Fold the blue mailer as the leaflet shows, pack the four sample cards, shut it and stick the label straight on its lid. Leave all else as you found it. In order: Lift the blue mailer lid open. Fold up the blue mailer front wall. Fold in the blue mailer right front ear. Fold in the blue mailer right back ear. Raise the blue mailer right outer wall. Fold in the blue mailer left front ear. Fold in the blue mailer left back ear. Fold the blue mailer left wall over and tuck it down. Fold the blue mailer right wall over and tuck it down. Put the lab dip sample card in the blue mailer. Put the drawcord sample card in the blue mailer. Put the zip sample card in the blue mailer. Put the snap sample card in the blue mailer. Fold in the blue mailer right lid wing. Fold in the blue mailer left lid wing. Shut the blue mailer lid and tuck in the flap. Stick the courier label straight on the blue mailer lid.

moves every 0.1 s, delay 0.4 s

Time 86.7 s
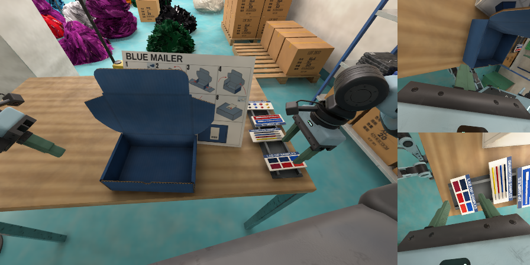C550 R574602315485599499490500599067e644548270 L416590306556583499583444497000e369559232 E487550

R501525500
R501529500500499500500
R501526501
R501522500
R501518500
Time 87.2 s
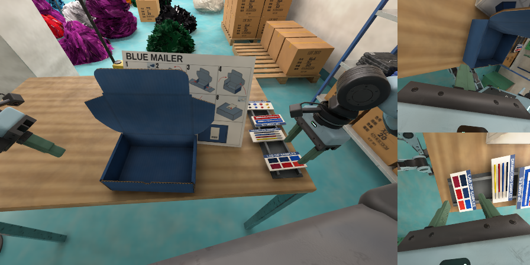C550 R576604316486599498486500599067e644548269 L416590306556583499583444497000e369559232 E487550

R500510500
hold
hold
R500500500500500500482
R500500500
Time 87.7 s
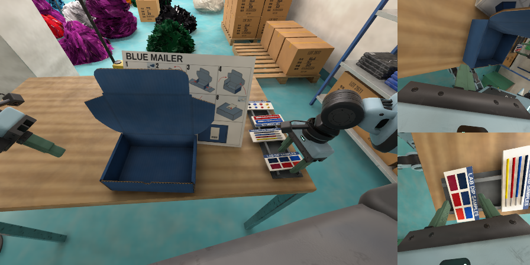C550 R576618316486599498485500599067e644551270 L416590306556583499583444497000e369559232 E487550

hold
hold
R500497500
R500486500
R497473500
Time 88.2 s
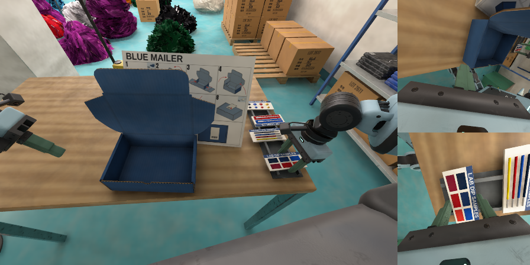C550 R576618316486599498485500599057e644551270 L416590306556583499583444497000e369559232 E487550

R484465499e496491510
R468467498500501500500
R453478498500502500500
R444491498499503500500
R440497497500503500500
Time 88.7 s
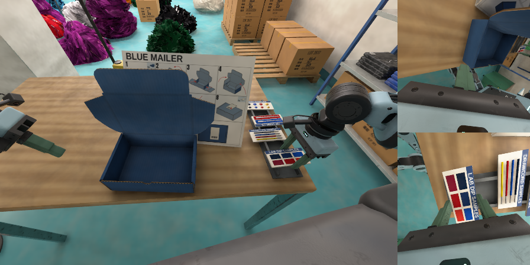C550 R573608315486599498485500599057e643549271 L416589306556583499583444497000e369559232 E487550

R440497497500503500500
R440497496500503500500e453501542
R440497497500503500500e450500538
R440497497500503501500e447499533
R440496497500503501500
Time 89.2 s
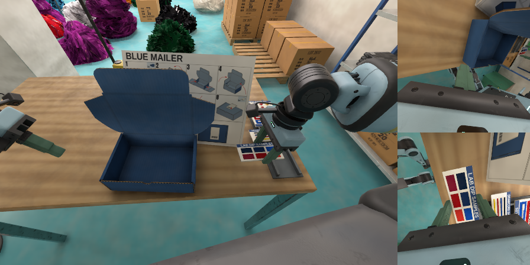C550 R547602314487599499490500599057e630549289 L416589305556583499583444497000e369559232 E487550

R440496497
R440496497501502500500
R440497497501503500500e441497514
R440497497500503501500e442496509
R441497496500503501500e443497504
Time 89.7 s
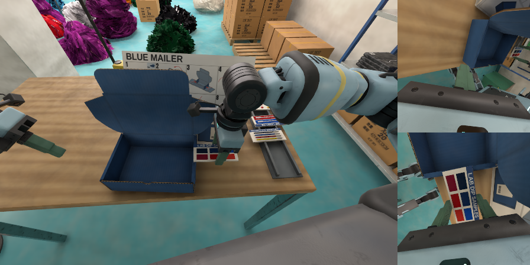C550 R514600312486599499495501600057e602550309 L416590306556583499583444497000e369559232 E487550

R445497497500503501500e447497500
R456497498
R469498499501501500500
R484498500501501500500
hold
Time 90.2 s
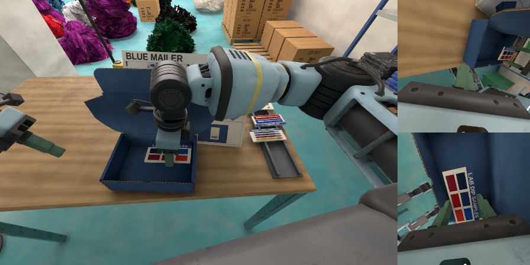C550 R478598310486599500501501600057e563548315 L416589306556583499583444497000e369559232 E487550

hold
hold
hold
hold
R500512500
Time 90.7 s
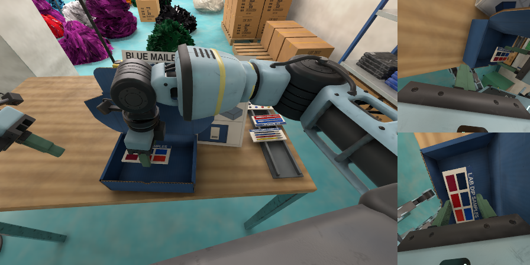C550 R470597309486599500502500600057e554547314 L416589305556583499583444497000e369559232 E487550

R500524500
R501533500
R501536500
R501534500
R500527500e501512498
R500520499e500507498
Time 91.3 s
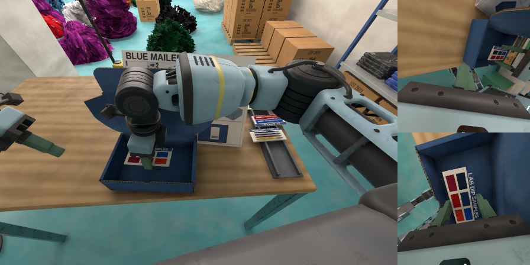C550 R470602309487599500502500600057e554550314 L416589305556583499583444497000e369559232 E487550

R500514500
R500509500
hold
hold
hold
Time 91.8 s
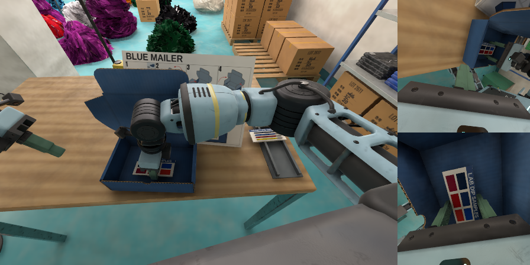C550 R470619310486599500502500600057e554559313 L416590306556583499583444497000e369559232 E487550

hold
R500499500500500500510
hold
R500500500
hold
R500498500
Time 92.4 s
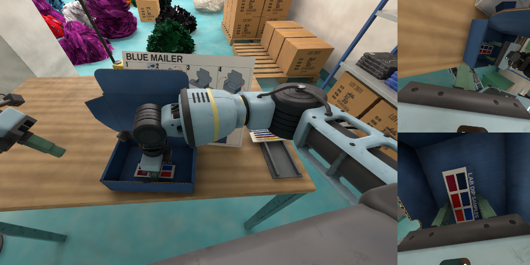C550 R470621310486599500502500600058e554560313 L416590306556583499583444497000e369559232 E487550

R500484500
R500467501
R501452501
R505445500e507469504
R525456502500499500500
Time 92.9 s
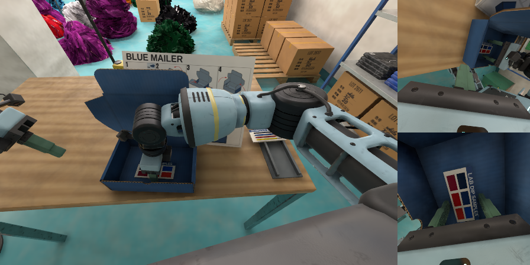C550 R470620309486599500502500600067e554560313 L416590306556583499583444497000e369559232 E487550

R546475504500498500500
R560491506499497500500
R564500507499497500500e564501496
R565504506500497500500e564501491
R565505505500497499500e563502486
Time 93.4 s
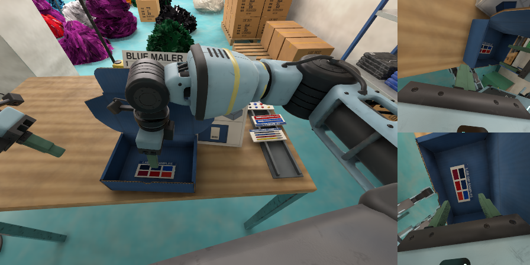C550 R478596310486599501501499600067e560547315 L416589306556583499583444497000e369559232 E487550

R566506505499497499500e562504480
R565504506499497500500e561502474 L500498500500500500500
R565505506500497500500e560502468
R565504506500497499500e555501464 L500500500
R564504507499497499500e550500461
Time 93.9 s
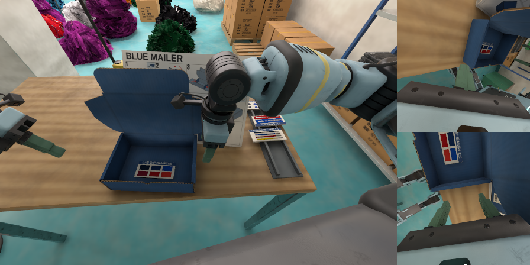C550 R512596314486599500496499600067e593548312 L416590305556583499583444497000e369559232 E487550

R563505509499497500500e544500459
R560506517500497500500e536499462
R555508527
R540511540500499499500
R525513550500499499500
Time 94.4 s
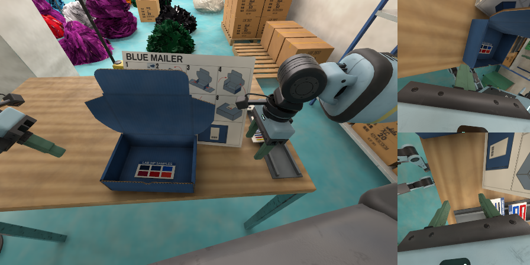C550 R547598317486599498490500600067e625549294 L416590306556583499583444497000e369559232 E487550

R514512546
R507508534
R502504518
R500501506
hold
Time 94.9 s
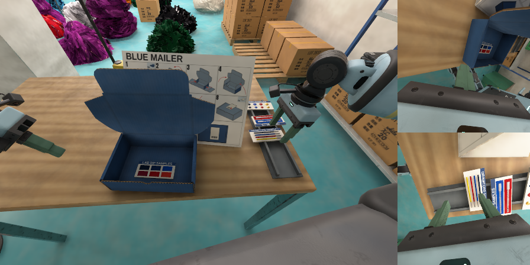C550 R571604339486599497487501599067e633550285 L416590305556583498583444497000e369559232 E487550

hold
R496509497500501500500
R494518494500502500500
R494522494500502500500
R494520494500502500500
R496517496e500501500
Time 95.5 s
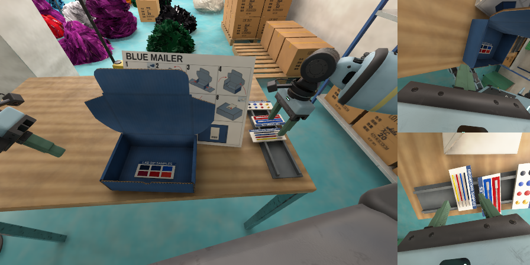C550 R572605344486599498487500599067e631551288 L416589306556583498583444497000e369559232 E487550

R499513498
R501507494
R501506490
R501502492
R501498497
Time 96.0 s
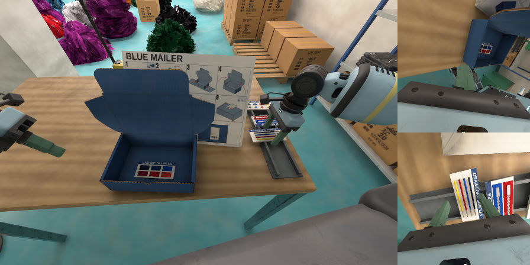C550 R569615341486599498490500600067e631553288 L416589306556583498583444497000e369559232 E487550

R500498506
R499501513
R499508510
R500513504
R500509500
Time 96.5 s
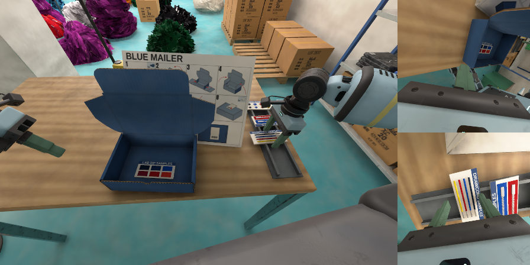C550 R569615338486599499490499600067e632553286 L416589305556583498583444497000e369559232 E487550

R500503499
hold
hold
R500500500500501500482
hold
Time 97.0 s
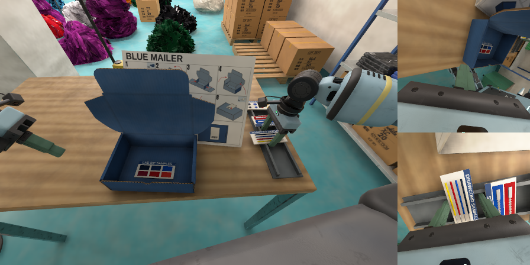C550 R568619342486599498490500600067e630555289 L416589305556583498583444497000e369559232 E487550

hold
hold
R500497500
R500484500
R500469498500500500490
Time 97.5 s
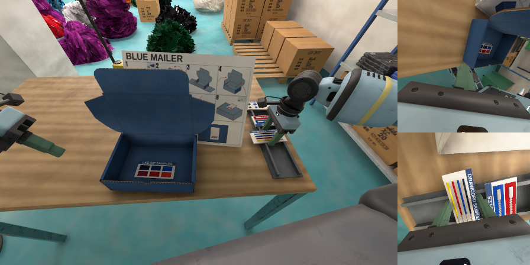C550 R569619342486599498491500600057e630555289 L416589306556583498583444497000e369559232 E487550

R498461483 L500500500
R495462465
R486473453
R474485451500500500500e504492495
R457493462500501500500
R443496476499502500500
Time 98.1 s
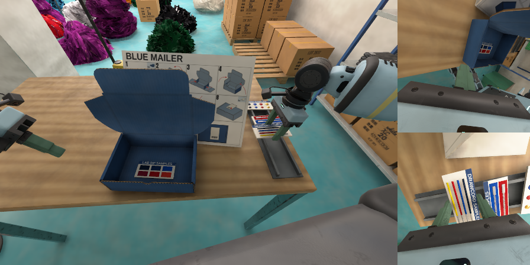C550 R568607339486599499491500600057e632551287 L416589305556583498583444497000e369559232 E487550

R436498486499502500500
R435499491e451501542
R436499493500502501500e447499538
R436499494500503501500e442499534
R435499494e440500529
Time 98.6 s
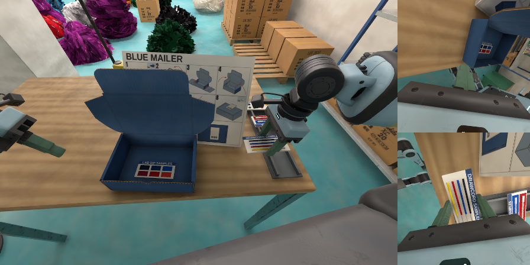C550 R547599317487599499493500600057e624550295 L416590306556583498583444497000e369559232 E487550

R435499494500502500500e438500523
R436498494e437499517
R436499494500502501500e437499512
R436500494501503501500e438499507
R439499495e440498501
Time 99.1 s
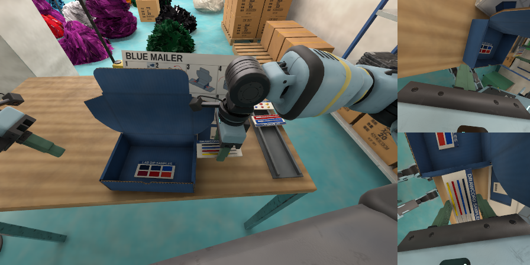C550 R515598314486599499497500600057e599549310 L416589305556583498583444497000e369559232 E487550

R450498496500501501500
R464499497500501501500
R482500499
hold
R500500501
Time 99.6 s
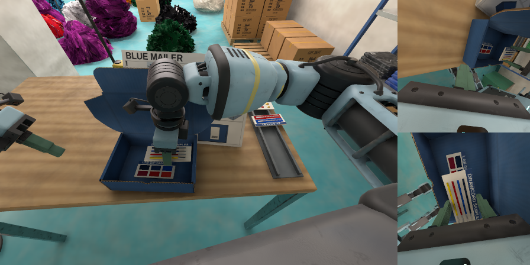C550 R477598310487599500501500600057e559548315 L416589306556583499583444497000e369559232 E487550

hold
hold
hold
R501510500
R501522500
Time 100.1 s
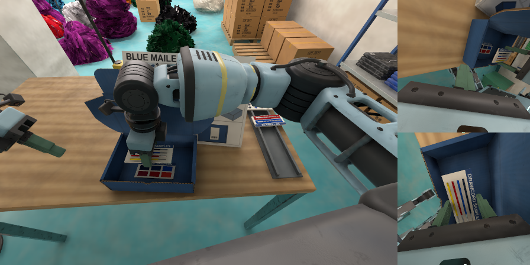C550 R470598310486599500502500600057e555549314 L416590306556583498583444497000e369559232 E487550

R500531500
R500534500
R500531500e500513499
R500524500
R500518500
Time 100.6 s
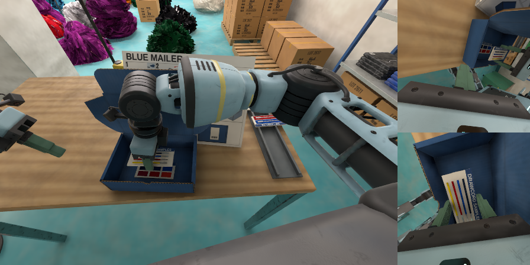C550 R470604310486599500502500600057e555551314 L416590306556583498583444497000e369559232 E487550

R500514499
R500508500
hold
R500500500
hold
